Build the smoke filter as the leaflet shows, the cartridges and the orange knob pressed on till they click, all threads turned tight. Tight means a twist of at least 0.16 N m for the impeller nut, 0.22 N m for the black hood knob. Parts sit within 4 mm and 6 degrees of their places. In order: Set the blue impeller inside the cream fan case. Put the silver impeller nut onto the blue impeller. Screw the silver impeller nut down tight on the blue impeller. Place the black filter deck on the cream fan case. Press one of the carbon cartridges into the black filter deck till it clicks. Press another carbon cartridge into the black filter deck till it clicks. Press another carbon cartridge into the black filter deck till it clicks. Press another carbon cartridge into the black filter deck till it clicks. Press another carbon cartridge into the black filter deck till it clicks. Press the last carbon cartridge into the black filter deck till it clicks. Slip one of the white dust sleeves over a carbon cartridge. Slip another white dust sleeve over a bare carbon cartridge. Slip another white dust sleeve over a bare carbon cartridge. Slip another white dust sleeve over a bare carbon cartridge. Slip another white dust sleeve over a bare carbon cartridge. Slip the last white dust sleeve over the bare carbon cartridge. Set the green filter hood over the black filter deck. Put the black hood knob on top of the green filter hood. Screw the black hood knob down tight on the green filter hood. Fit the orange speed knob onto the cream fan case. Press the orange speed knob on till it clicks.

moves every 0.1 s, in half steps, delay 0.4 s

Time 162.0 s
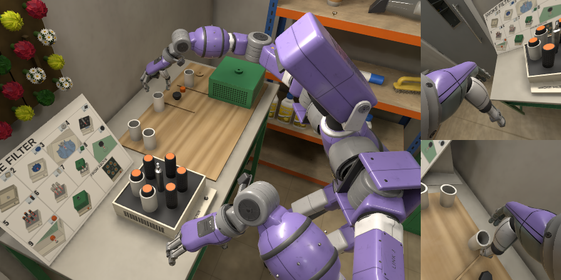C547 R453693507501600501400501495066t515506624i523587626m506587625r490540566e551651517 L498673328500600500599500511096t515512623i521394624m504394625r487393622e574650282

R499528502497500501500m500495500
R499534502t500505500i500496500m500495500
R499532502t500505500i500496500m500495500
R500528500t500504500i500496500m500495500
R500520500t500504500i500496500m500495500
R500512500t500504500i500495500m500495500
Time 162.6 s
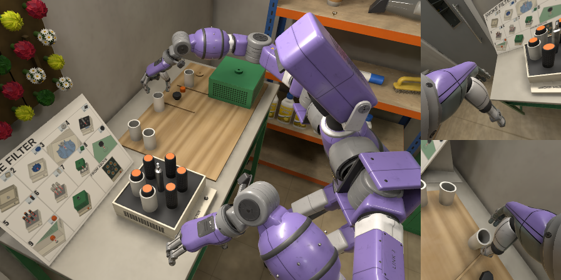C547 R453697507500600500400500495059t515510624i523585626m506584625r490540566e551653517 L498673328500600500599500511096t515512623i521394624m504394625r487393622e574650282

R500506500t500504500i500495500m500495500
Rt500504500i500495500m500495500
Rt500504500i500494500m500495500
Rt500504500i500494500m500495500
Rt500501500i500499500m501500500
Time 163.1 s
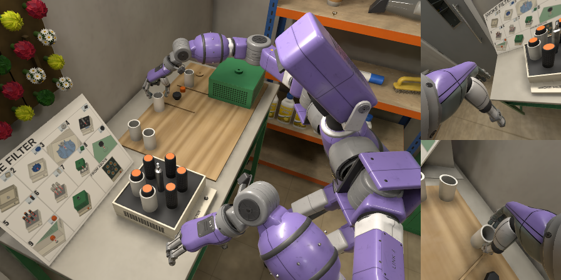C547 R453702507500600500400500495048t515515624i523579626m506577625r490540566e551654517 L498673328500600500599500511096t515512623i521394624m504394625r487393622e574650282

Rt501508499i500497499m500498499r500500499
R501498498t501515497i500494498m500495498r500500497
R501486492t501518496i499491498m499492497
R500472483r500500497
R501462464500502500500t501517497i499490498m500491498r500500497
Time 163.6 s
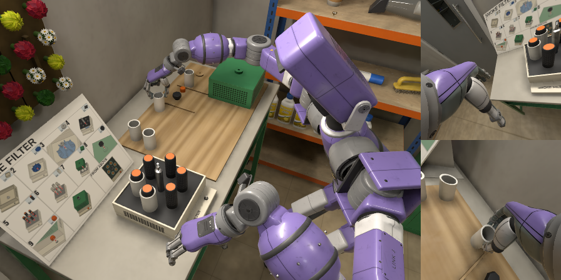C547 R453703507500600500400500495041t515517625i523574626m507572625r490540566e551654518 L498673328500600500599500511096t515512623i521394624m504394625r487393622e574650282

R504456444500504500500e494478498
R504452420500508500500r500500497
R506450404500514500500r500501497
R505448389500516500500
R507452383500518500500
